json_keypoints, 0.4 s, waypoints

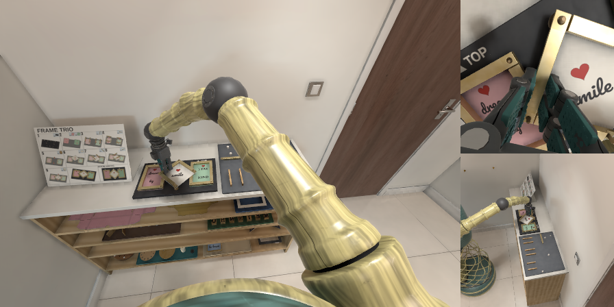R 843 227 54, 0 0 -100, -73 -68 0, 15. Base. Head -9 40. Camera 134 -13 721, 75 -11 -65, -15 -99 0
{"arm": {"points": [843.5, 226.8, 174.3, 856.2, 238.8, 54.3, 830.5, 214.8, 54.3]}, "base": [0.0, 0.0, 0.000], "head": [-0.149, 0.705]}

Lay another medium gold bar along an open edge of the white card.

{"arm": {"points": [843.7, 226.7, 175.1, 861.9, 243.8, 55.0, 825.2, 209.6, 55.1]}, "head": [-0.147, 0.704]}
